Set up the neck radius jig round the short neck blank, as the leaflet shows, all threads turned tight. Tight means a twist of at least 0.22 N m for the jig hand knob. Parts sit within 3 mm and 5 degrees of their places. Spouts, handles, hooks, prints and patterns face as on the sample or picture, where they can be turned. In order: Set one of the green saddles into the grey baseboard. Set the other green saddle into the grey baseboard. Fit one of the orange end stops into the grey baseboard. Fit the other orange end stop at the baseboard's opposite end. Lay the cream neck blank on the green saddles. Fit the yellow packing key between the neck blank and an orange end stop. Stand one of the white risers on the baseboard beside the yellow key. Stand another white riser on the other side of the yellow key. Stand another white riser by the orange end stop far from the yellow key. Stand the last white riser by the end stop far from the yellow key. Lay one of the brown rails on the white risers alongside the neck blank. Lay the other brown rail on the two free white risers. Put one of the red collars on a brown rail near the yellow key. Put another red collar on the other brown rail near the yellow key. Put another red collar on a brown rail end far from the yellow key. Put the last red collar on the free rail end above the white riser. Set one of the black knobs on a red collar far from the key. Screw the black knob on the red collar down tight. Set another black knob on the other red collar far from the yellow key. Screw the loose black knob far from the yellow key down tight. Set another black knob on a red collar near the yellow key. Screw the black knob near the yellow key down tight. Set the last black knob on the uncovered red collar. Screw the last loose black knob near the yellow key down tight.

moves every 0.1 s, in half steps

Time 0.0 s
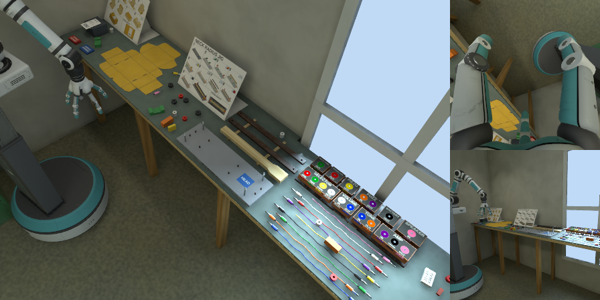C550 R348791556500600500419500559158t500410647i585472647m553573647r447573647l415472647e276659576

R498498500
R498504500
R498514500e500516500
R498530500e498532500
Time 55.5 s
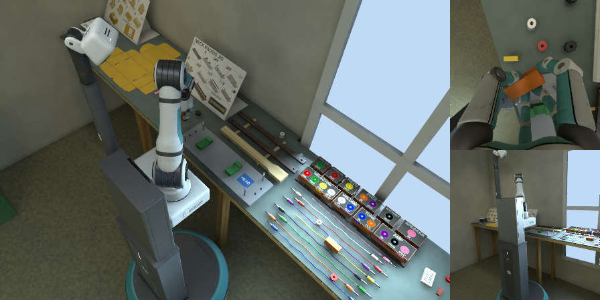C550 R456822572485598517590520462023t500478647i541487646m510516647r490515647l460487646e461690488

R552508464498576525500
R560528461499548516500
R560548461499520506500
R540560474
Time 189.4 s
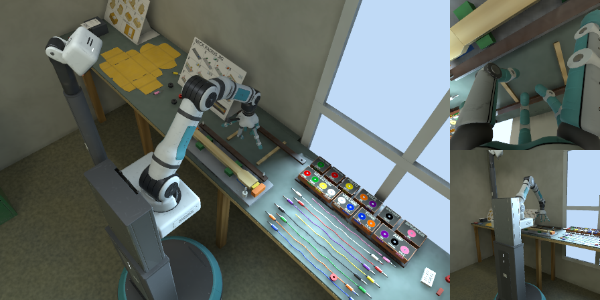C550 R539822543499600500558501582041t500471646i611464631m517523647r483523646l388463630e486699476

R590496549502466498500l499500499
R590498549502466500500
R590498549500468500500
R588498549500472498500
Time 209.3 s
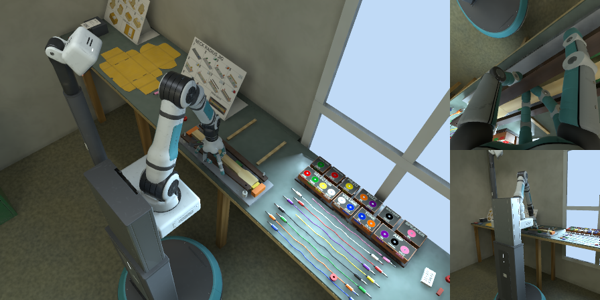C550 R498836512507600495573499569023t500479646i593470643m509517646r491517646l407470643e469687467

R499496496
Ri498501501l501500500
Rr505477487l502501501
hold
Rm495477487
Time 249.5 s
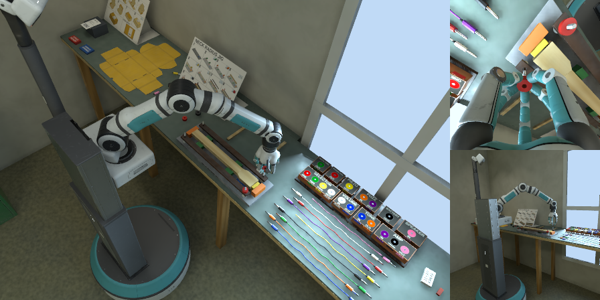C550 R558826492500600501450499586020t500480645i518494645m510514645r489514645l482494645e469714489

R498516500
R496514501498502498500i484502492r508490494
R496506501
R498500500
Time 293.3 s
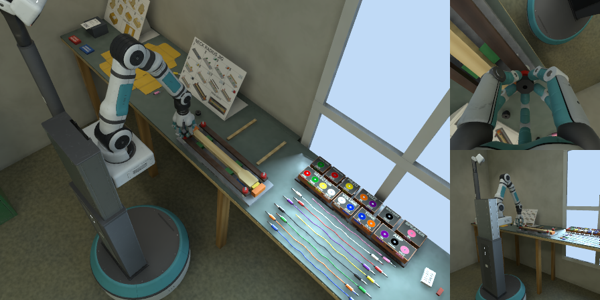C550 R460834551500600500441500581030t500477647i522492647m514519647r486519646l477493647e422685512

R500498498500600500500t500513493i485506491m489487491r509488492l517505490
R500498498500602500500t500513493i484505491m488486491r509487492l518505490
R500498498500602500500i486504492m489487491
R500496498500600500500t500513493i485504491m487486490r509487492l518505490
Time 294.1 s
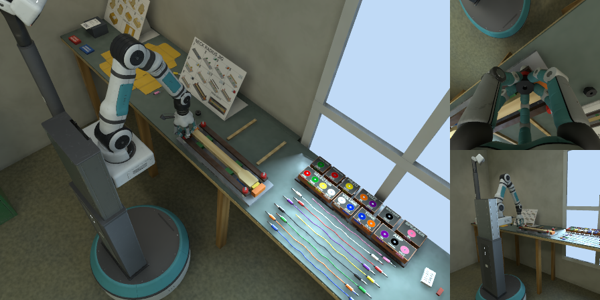C550 R460834551500600499580500561027t500479646i520494645m513517645r487518645l479493646e422685512

R502496498502600500500m486485489
R500496498500600500500
R502496498500602500500
R502496498500602500500
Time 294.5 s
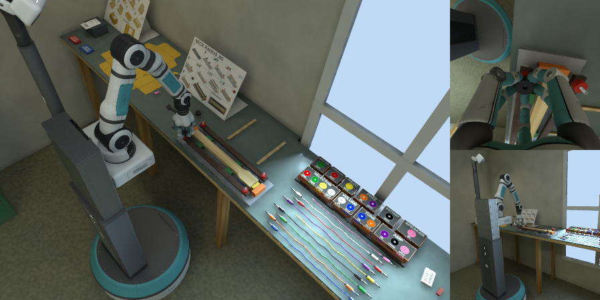C550 R460834551500600500599500487027t500479646i520494645m513517645r487517645l479493646e422685512

R499496496500600500500i484504492m486486490r510487492
R499496496500600500500
R499496496500602500500
R499496496500602500500t500513493i485503492m486487490r509488492l518506490
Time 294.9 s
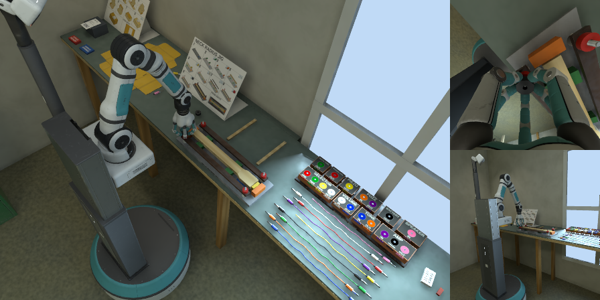C550 R460834551499600500562500422027t500479646i520494645m513517646r487518645l479493646e423685512

R499496496500602498500
R499496496500600498500t500512494i486503493m486488491r509488493l517505491
R499496496500600500500r509489493
R499496496500602500500
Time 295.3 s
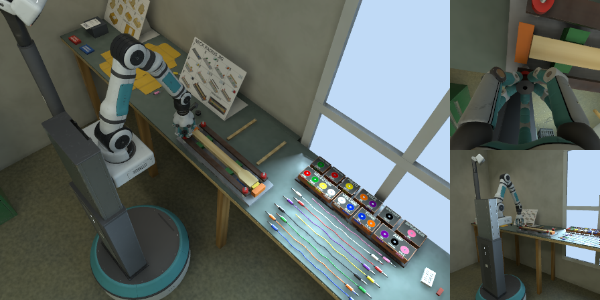C550 R460834551500600500490500401027t500479646i520494645m513518646r487518645l479493646e422685512

R499496496500594500500l516506491
R499496496500558500500i487503493m487489491r508489493
R499496496500520500500
hold
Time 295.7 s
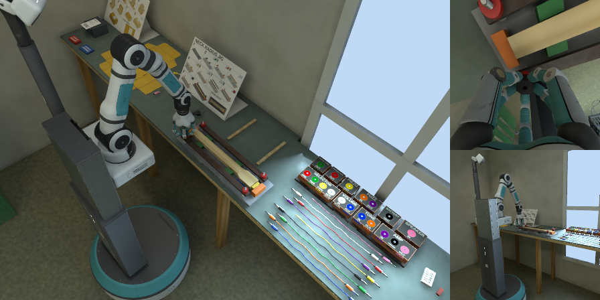C550 R460834551500600500446500416027t500479646i520494645m513518646r487517645l479493646e422685512

Rt500511494i487502493r508490493
Rt500508496i490502496m490492494r506493496l512504494
Rt500503499i497501499m497497498r502497499l504501498
Rt500499500i501500500m500501500r500501500l499500500
R499496496500498500500
R500496498500494500500m500501500r500501500
R500498498500482500500t500500499i501500499r500501499l500500499
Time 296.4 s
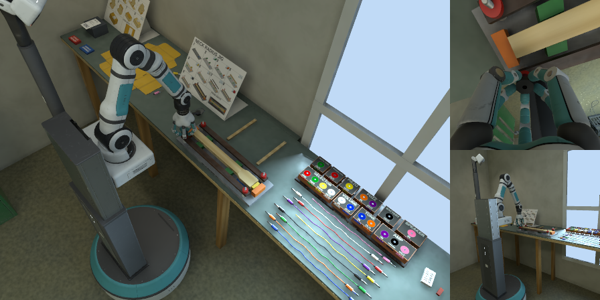C550 R460834551500600500448500414031t500477647i522493646m514519646r486519645l477492647e422685512

R500500498500466500500t500498499i502499499m502502499r498502499l498500499
R500502498500436500500t500493500i506497500m503504500r496505500l494499500
R499500496500410500500i507496501r496505501l493499500
R499498496500400502500l496499501
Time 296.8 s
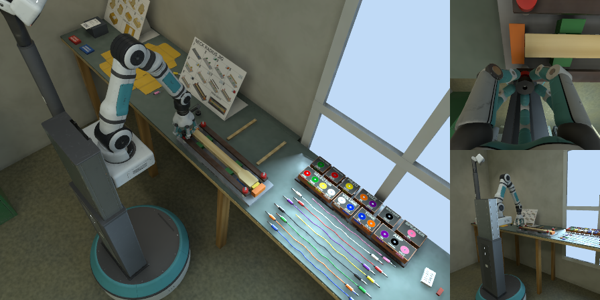C550 R460834551500600499492499400040t500472646i526491645m516522646r483522645l473491646e422685513

R500498498500400502500i502499501r499502501
R500498498502400500500
R500498498502398500500m501501500r500500501
R500498498500398500500
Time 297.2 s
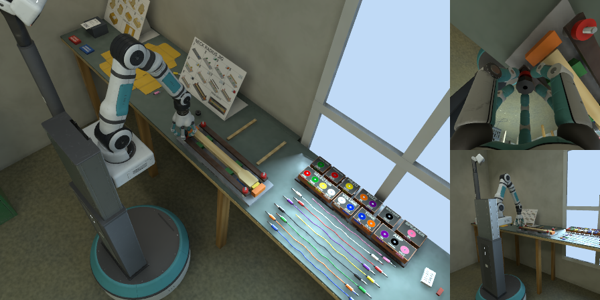C550 R460834551500600500564500424043t500470646i529490646m517523646r482524646l471491647e422685512

R502498498500398500500
R500498498500398500500
R499498496500400500500
R499500496500400500500
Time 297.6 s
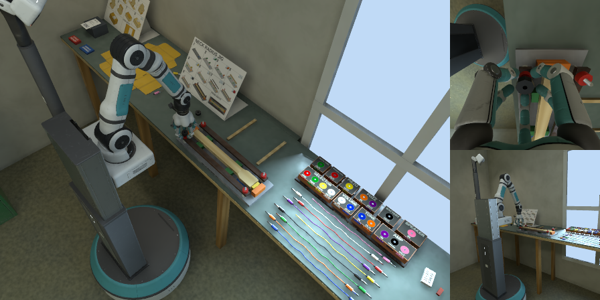C550 R460834551500600500600500491044t500470646i528490646m518524646r482524647l471491647e422685512

R500500498500398500500
R500498498500398500500
R502498498500398500500
R500498498500398500500
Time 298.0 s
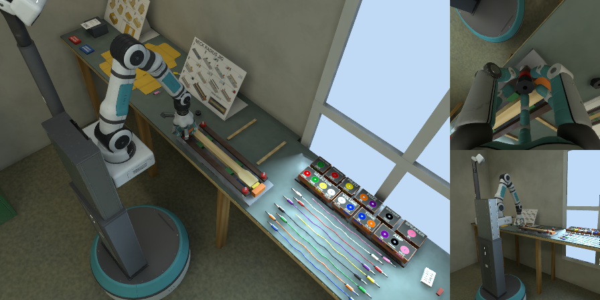C550 R460834551500600500577500564044t500470646i528490646m518524646r482524647l471491647e422685512

R500498498500400500500
R500498498500400500500
R500498498500398500500
R500498498500398500500
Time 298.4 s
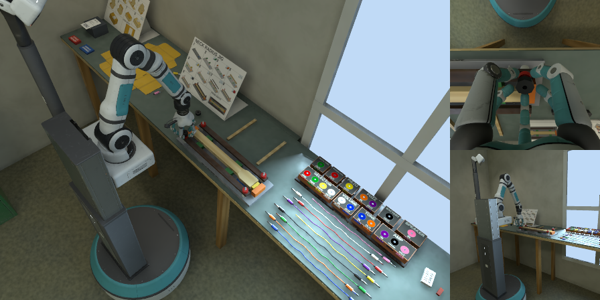C550 R460834551500600500520500598044t500470646i528490646m518524646r482524647l471491647e422685512

R499498496500398500500
R499500496500398500500
R500500498500400500500
R500498498500404500500
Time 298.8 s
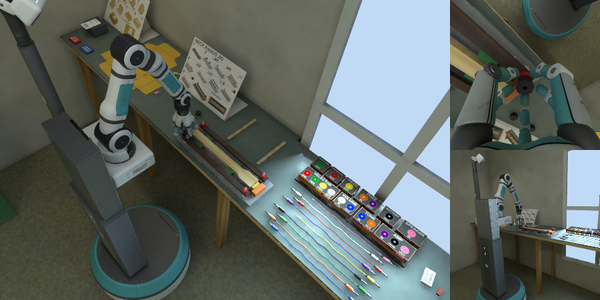C550 R460834551500600500437500578044t500470646i528490646m518524646r482524647l471491647e423685512

R500498498500438500500
R500498498500478500500
hold
hold
Rt500503500i498501500m498498500r502497500l503501500
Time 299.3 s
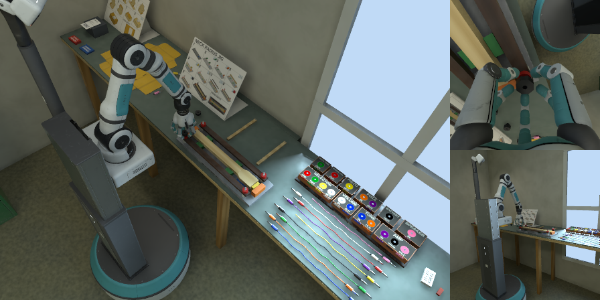C550 R460834551500600500418500557044t500470646i528490646m518524646r482524647l471491647e422685512

Rt500505500i496502500m497497500r503496500l505501500
Ri496502500r503496500
R499498496500502500500t500505500i496502500m498497500r503496500l505502500
Rt500504500i496501500m498496500r503496500l505502500
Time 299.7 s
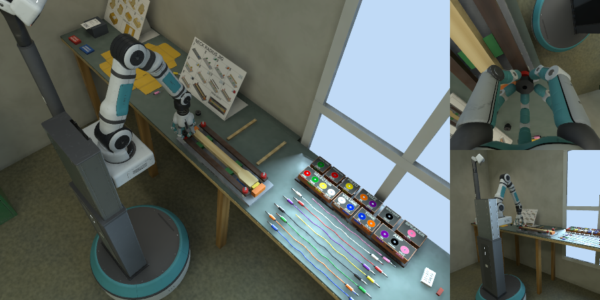C550 R460834551500600500419500558033t500476646i524492646m515521646r485520647l477492647e422685512

R502500498500508500500i496501500m498496500
R500500498500544500500t500502499i496501499m498497499r503496498l504501498
R499498496500582500500t500506496i491503495m494493495r506491494l510503494
R499498496500598500500t500511494i486505492m490489492r509487491l515504491
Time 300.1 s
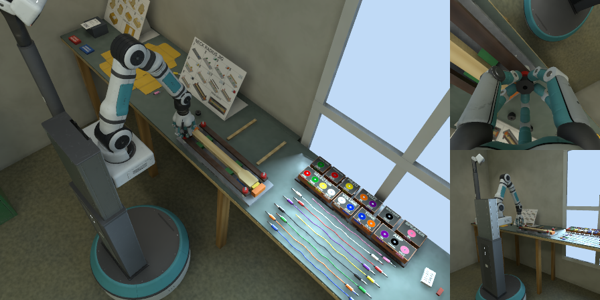C550 R460834551500600500450500586029t500478646i521493646m514518646r488518646l479493646e423685512

R500498498500600500500i486505492m490488492r509487491l515504491
R500496498500600500500t500514493i483506490m488485489r511483488l519506489
R499496496500600500500t500514492i482506489m487484488r511482488l520507488
R499496496500602500500t500515492i481506489
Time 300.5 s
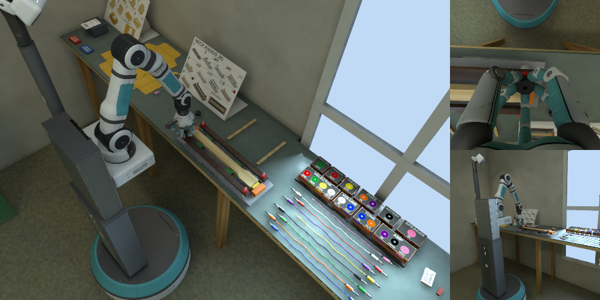C550 R460835551500600500524501597027t500479645i520493645m513518645r488517645l480493645e423685513

R500496498500602500500
R500496498500600498500
R500496498500600498500
R500496498502602500500
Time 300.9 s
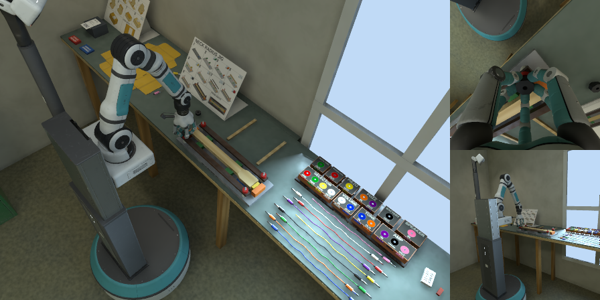C550 R460835551500600499585500552027t500479645i520493645m513518645r488517645l480493645e423685513

R500496498502602500500
R500496498500600500500
R500496498500600500500
R500496498500600500500
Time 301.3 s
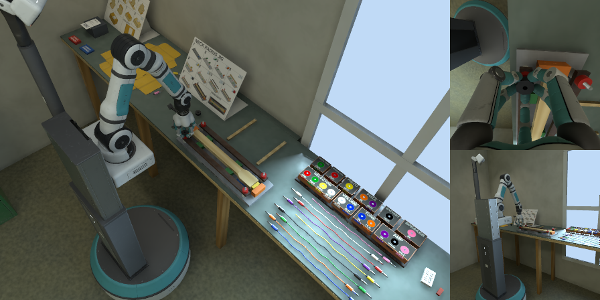C550 R460835551500600500598500478027t500479645i520493645m513518645r488517645l480493645e423685513

R500496498500600500500
R500496498500602500500
R500494498502602498500
R500494498500600498500
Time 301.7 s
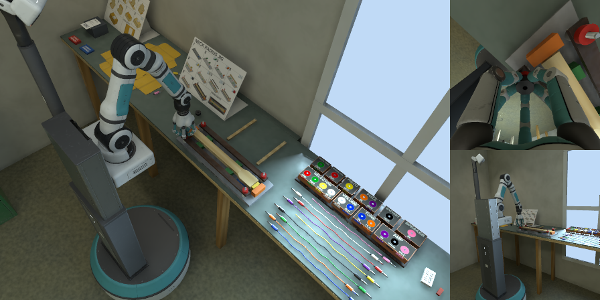C550 R460835551500600500554500416027t500479645i520493645m513518645r488517645l480493645e423685513

R500496498500600500500
R500494498500600500500
R499494496500602500500
R500496498500602500500
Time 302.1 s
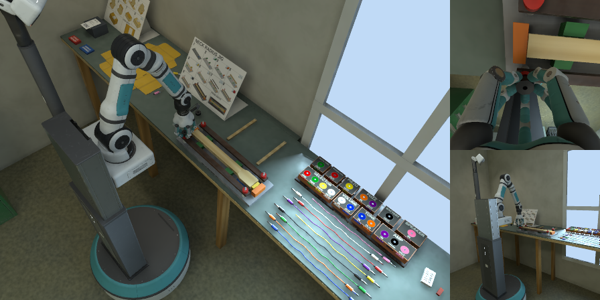C550 R460835551500600500480500402027t500479645i520493645m513518645r488517645l480493645e423685513

R500494498500594500500
R499494496500558500500
hold
Rt500512494i485505492m490486491r509484490l516507491
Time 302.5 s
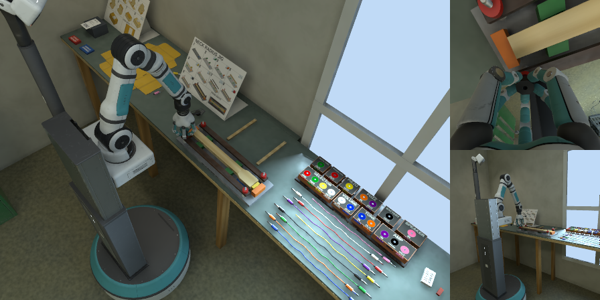C550 R460835551500600500447500415027t500478645i520493645m513518645r488517646l480493646e423685513

Rt500510495i487504493m491488492r507486492l514506492
Rt500507497i491503496m494492495r505490495l510505495
Rt500503499i497501499m498497499r502497499l504502499
Rt500500499i500500499m500501500r501500500l500500499
R500496498500498500500t500500499i500500499r500500499l500500499
R500496498500492500500t500500499i500500499m500500499r500500499l500500499
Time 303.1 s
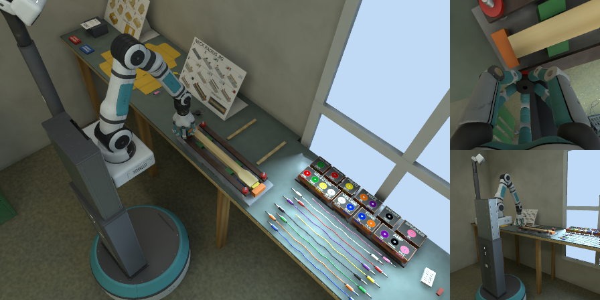C550 R460834551500600500448500415030t500477646i522493645m514519646r487518646l478492646e423685513

R500496498500456500500t500499499i500500499m500500499r499501499l499500499
R500498498500418500500t500497500i502499500m502502500r498502500l497499500
R499498496500402500500t500496500i504498500m503503500r498504500l496499500
R499498496502400500500m502503500r498504500
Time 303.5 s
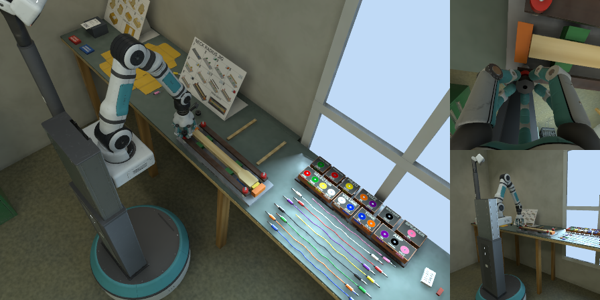C550 R460834551500600500507500400036t500474645i525492645m516521645r485521646l475491646e422685513

R500498498502400500500m501501500l497500500
R502500498500400500500t500498501i502499501m500501501r498502501
R502500498500398500500t500498501m501501501l498500501
R500498498500398500500i502500501m501502501r499501501
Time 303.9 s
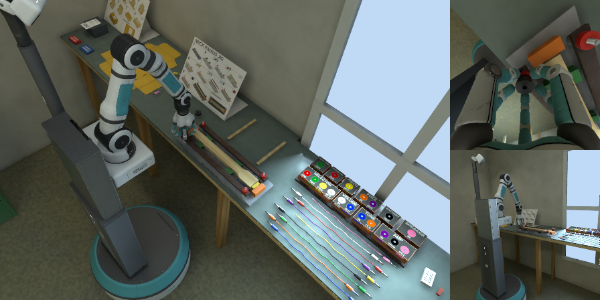C550 R460834551500600500575500434041t500471646i527491646m517523646r483523647l473491646e423685512

R499498496500400500500r499501500l498499501
R499498496500400500500
R500498498500400500500t500499500l499500500
R500498498500400500500
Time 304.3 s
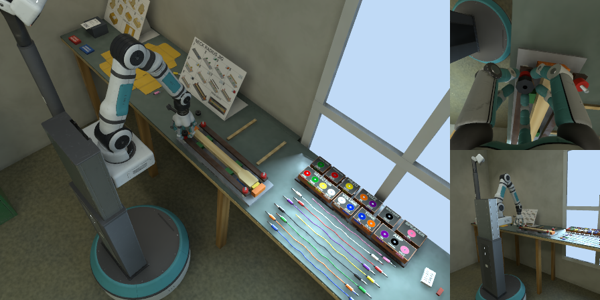C550 R460834551500600500600500505043t500471646i528491646m517524646r482524646l472491647e422685512

R500498498500398500500
R500498498500398500500
R500498498500400500500
R500500498500400500500
